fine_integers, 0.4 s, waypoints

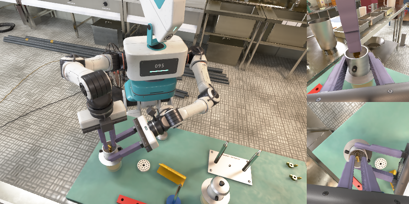R 553 -279 155, 0 0 -100, -22 98 0, 16. L 552 -280 106, 17 -94 -31, -98 -17 0, 51. Base. Camera 924 -235 699, -69 19 -69, 22 97 5
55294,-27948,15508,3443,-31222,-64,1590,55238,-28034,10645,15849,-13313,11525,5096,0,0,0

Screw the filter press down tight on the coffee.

55294,-27948,14108,3731,-31177,-45,0,55165,-28091,10628,15870,-13295,11562,3685,-2,-3,8
